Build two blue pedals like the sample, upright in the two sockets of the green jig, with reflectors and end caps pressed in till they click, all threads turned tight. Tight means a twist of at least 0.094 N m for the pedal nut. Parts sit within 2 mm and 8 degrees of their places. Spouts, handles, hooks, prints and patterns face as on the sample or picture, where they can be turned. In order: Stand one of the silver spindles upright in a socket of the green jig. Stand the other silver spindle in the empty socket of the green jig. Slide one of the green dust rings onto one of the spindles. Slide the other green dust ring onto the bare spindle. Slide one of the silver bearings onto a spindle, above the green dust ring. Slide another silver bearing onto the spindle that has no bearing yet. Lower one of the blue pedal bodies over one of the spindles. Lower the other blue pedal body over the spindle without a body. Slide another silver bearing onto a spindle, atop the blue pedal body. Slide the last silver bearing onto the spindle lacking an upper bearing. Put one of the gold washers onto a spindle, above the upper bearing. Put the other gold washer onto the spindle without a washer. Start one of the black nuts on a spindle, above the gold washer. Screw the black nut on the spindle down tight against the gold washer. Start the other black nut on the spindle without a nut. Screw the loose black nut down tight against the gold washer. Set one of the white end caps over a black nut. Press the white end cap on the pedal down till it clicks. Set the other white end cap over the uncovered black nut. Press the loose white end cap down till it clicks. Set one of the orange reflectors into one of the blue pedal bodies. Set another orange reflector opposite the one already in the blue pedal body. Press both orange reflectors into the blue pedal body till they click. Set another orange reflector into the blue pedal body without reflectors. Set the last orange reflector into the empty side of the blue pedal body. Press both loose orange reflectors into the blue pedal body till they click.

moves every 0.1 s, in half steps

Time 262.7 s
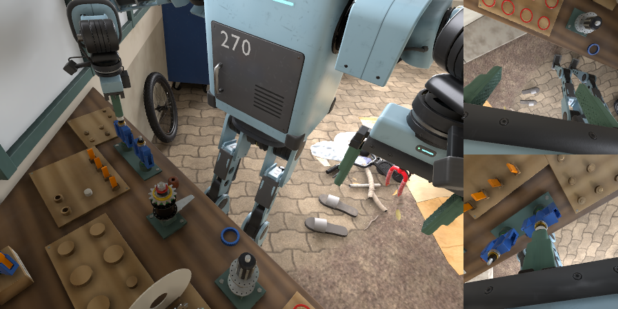C544 R431618407500600501460499592000e405563479 L560572306500600500422500562110e635516324

R489490454
R484510429e498514436
R479530411500500500528
R477544407
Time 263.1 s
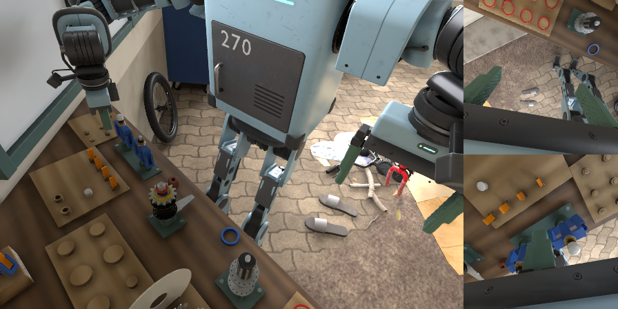C544 R427621391500600501460500592004e404567467 L560571306500600500422500562110e635516325

R477552407
R479554409
R479556411
R479560413
